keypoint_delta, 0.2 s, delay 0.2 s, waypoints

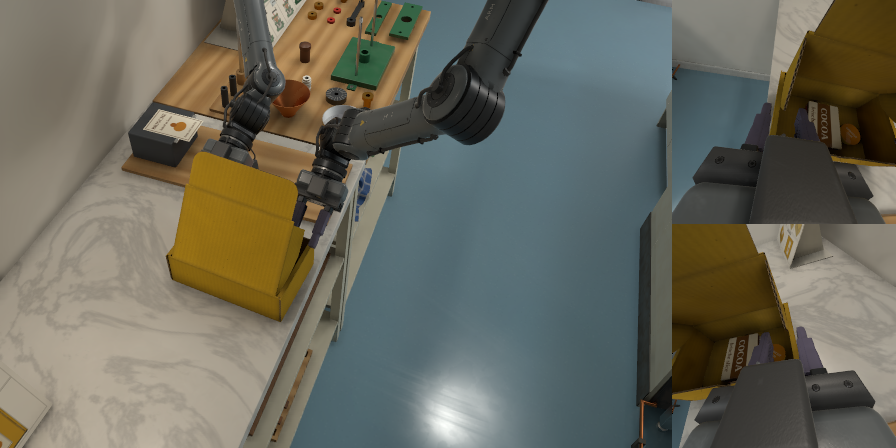R -213 961 884, -38 39 -84, -91 2 42, 36. L -15 961 798, -33 53 -78, -93 -3 38, 36. Base. Camera 1078, 4 75 66, 100 -5 0

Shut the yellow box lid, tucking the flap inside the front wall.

R505495510500500500500500500 L505495505500500500500500500 B500500500
